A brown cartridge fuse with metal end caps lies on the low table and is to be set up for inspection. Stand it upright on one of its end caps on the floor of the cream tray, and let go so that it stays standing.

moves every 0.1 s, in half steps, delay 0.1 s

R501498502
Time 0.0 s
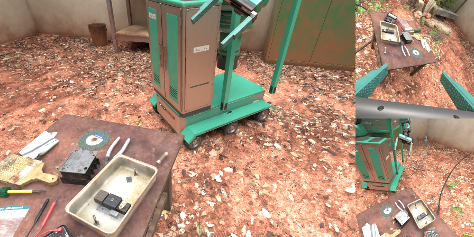C535 R521540431428558463436462567128e561412488

R502502499
R500512490502500499500
R498528477504498495500
R493546461506496491500
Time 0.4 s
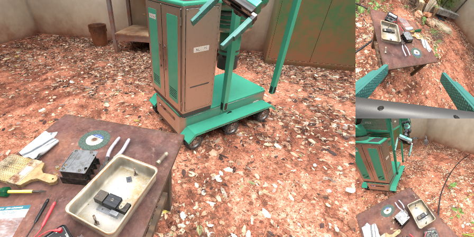C535 R521542430428559464435462566128e561412487

R487562446506494488500
R484578431507494485500
R479590420506492481500
R472598407506492477500
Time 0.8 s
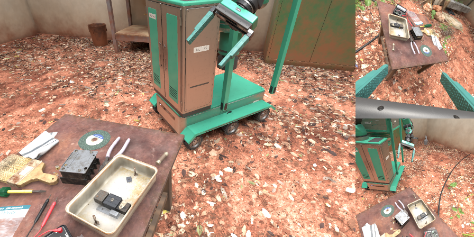C535 R518556418435567464430465562128e556418478

R466598402503490476500
R456602394500490476500e405562412
R450596396497488475500e396564416
R443586401493490476500e395560426
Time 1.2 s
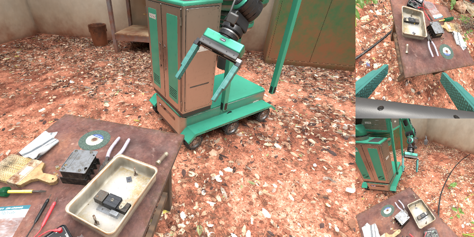C535 R510577397449577462422476557128e544430463

R442576406490490478500e398560437
R438566414489492481500e399560446
R443552428489494484500e409552456
R448540439488494486500e418548467
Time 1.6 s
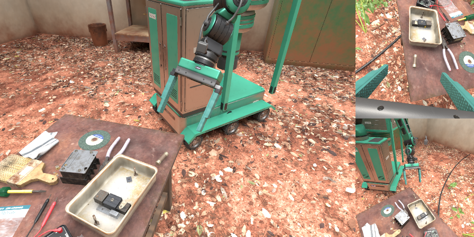C535 R497593378462581455416491554128e526441451

R458528454490496490500e431540475
R468518468493496493500
R483508483494498495500
R494502495
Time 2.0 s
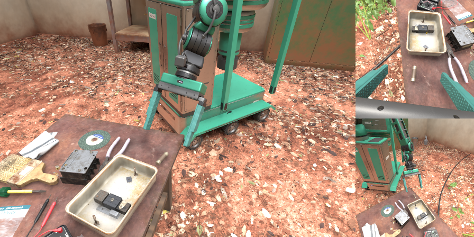C535 R489599369469580449414499552128e514448446

hold
hold
hold
hold
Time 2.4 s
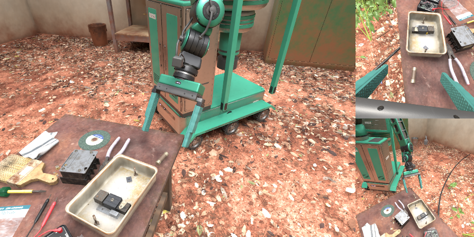C535 R488599369469580448414500552128e513448446

hold
R502498503
hold
hold
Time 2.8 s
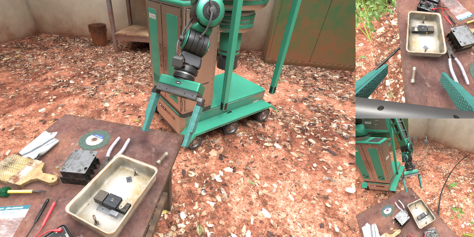C535 R489599369469580448414500552128e513448446

R500498500500500500460
R499502498500500500460
R498508497500500500460
R497516495501500502460
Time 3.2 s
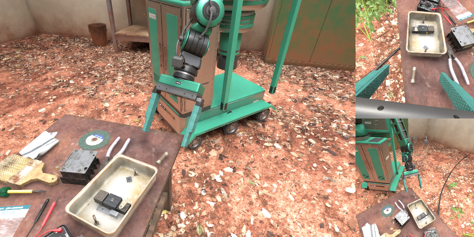C535 R488599369469580448414500552108e513448446

R494520492501500502460
R496522491498500501460
R495524493497500499465
R497526495500500500500
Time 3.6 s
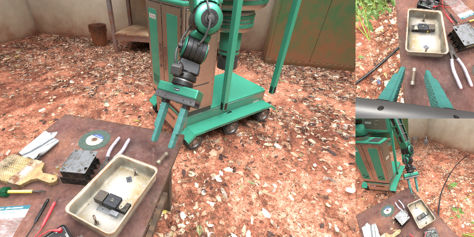C535 R487604367469580448414500552036e513453445

R497524495
R501524497
R501524497
R501524497
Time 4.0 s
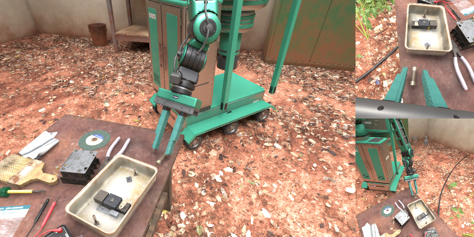C535 R487609366469580449414500552036e512458444

R500526500
R499518498
R500516500
R500510500
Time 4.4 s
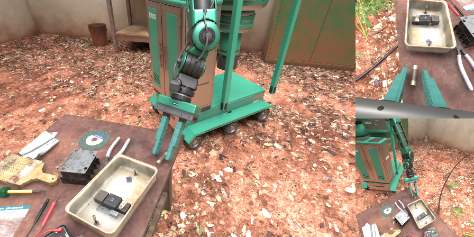C535 R486614366469580449414500552036e513463443

R503506501
hold
R501500502
hold
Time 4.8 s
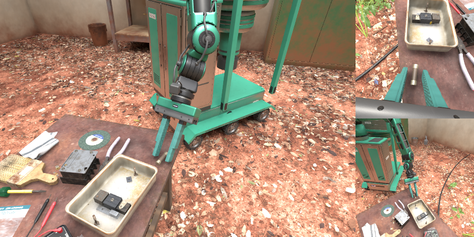C535 R486616366469580449414500552036e513465443

hold
R501498502500500500464
hold
hold
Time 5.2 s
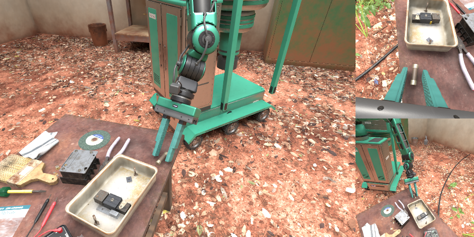C535 R486616366469580449414500552036e513465443

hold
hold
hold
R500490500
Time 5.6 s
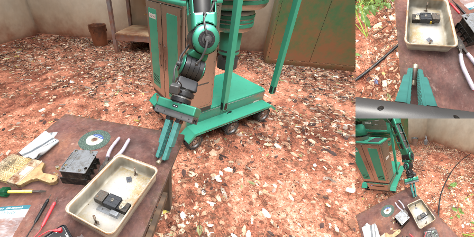C535 R486616366469580449414500552012e513465443

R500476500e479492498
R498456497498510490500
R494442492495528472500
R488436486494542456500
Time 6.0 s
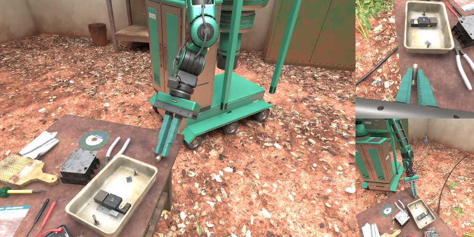C535 R486610366470581449417505556013e510461443

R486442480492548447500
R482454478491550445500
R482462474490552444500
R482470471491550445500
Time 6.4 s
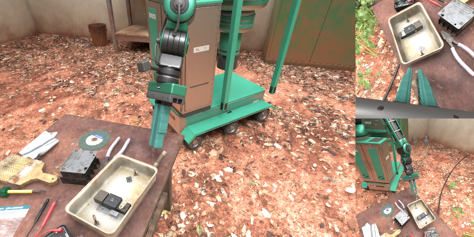C535 R483599361484586452448534578005e492448444

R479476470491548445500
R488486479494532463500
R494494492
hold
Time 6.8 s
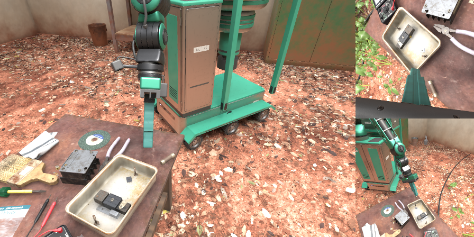C535 R479595356497586450485549586000e473446447

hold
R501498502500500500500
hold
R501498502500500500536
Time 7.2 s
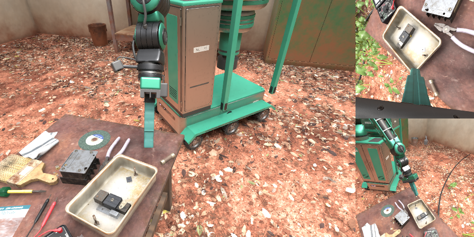C535 R479595356497586450486549586000e472446447

R505498507501498504500
R511498512502494510500
R523500518506486523500
R530504526510478535500
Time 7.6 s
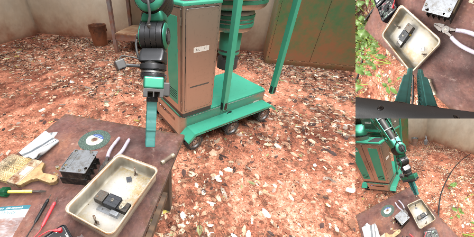C535 R480595358494587451481547586028e474446447

R536508531514472544500
R534512532514470549500
R531518527515470550500
R529524524515470550500
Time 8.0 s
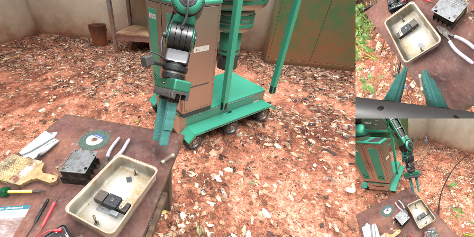C535 R487598363477587456451529582036e494446445

R524528520513472547500
R520534515511476541500
R514532510508482529500
R506526505503492515500
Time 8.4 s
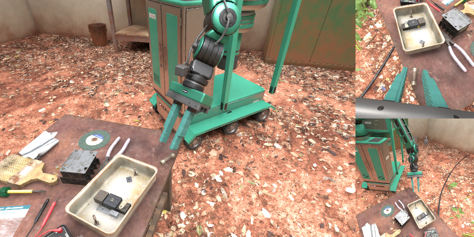C535 R492604367460581458431503573036e517456445

R501516502
R503508501
hold
hold
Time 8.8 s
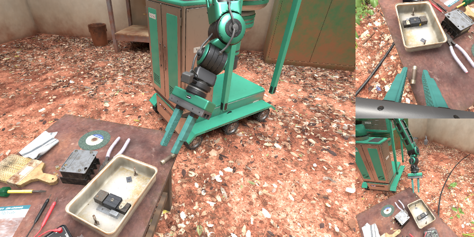C535 R492607367457580458430500571036e521462445

hold
R497504499
R495512496
R494522495
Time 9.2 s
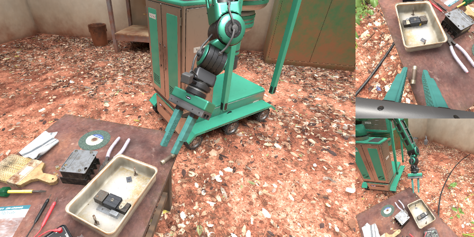C535 R491608367457580458430500571036e521462445

R494528495
R495528496e480542492
R497526499500498500500e480538492
R502516499
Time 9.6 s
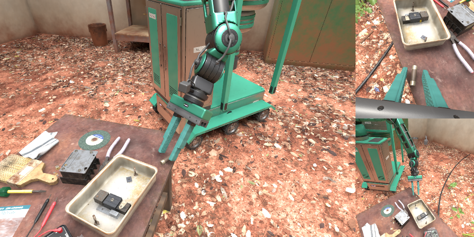C535 R490614366457580458430500571036e520468444

R501510502
hold
R500500500
hold
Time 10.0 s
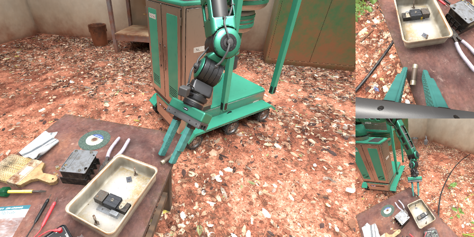C535 R490616366458580457429500571036e520471444

hold
R501498502500500500464
hold
hold
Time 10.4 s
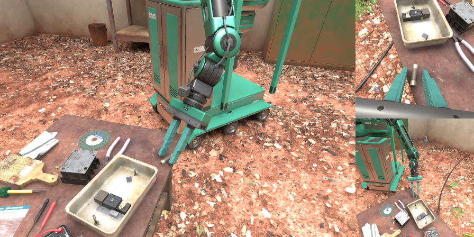C535 R490616366458580457429500571036e520471444

hold
hold
hold
R501496502
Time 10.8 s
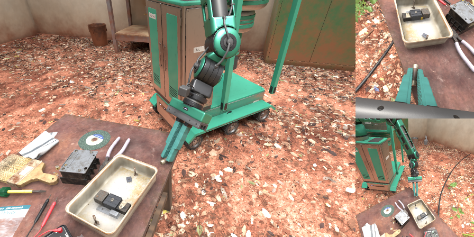C535 R490616366458580457429500571012e520471444

R500482500
R499466498498504497500
R494446495494520480500
R489434488490536461500
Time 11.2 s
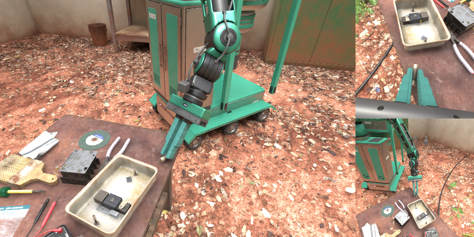C535 R490612365458580457431502572012e519467444

R482436481486546449500
R478442476485552443500
R475456471485552443500e355468501
R473466468485552443500
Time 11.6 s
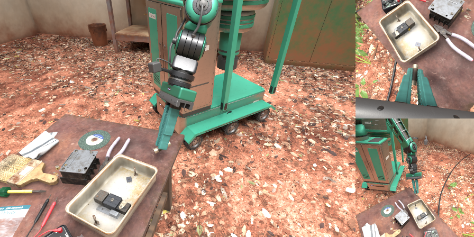C535 R487601362472587460459527587012e500452444

R471474464482552442500
R472480463482550442500
R471488464482550442500
R469492463482552442500
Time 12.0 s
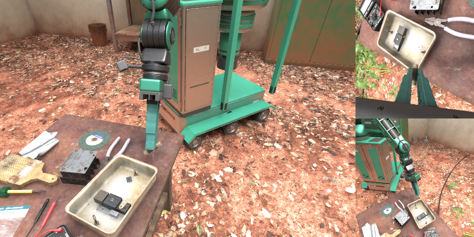C535 R480595354495589454514546588012e474449446

R471496462483552444500
R471502462483552444500e383578528
R471506462482552442500e388592531
R471510464482550442500
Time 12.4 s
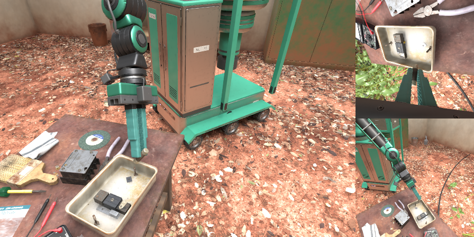C535 R474595346510581443562540568012e452457451

R476514468482550442500
R479516470482550447500
R484518477484544453500
R489520484487538460500
